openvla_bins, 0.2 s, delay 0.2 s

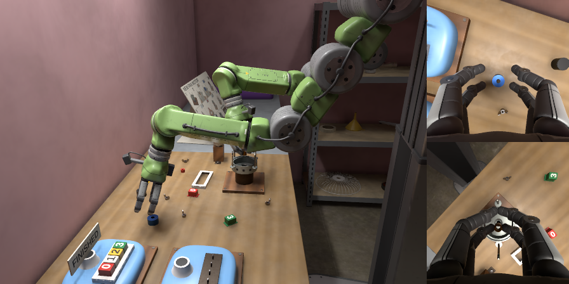R 113 25 1076, 28 96 5, -80 26 -54, 0, tips 18 -6 146, 18 7 146, -18 13 147, -18 -13 147. L -193 173 913, -31 90 32, -12 -37 92, 45, tips 18 31 147, 18 -30 147, -18 -30 147, -18 31 147. Base. Camera 563, -4 -93 -37

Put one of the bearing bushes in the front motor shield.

128 132 130 128 128 128 0 128 128 128 128 128 128 128 128 128 128 128 128 128 128 128 128 128 128 92 128 128 128 128 128 128 128 128 128 128 128 128 128 128 128
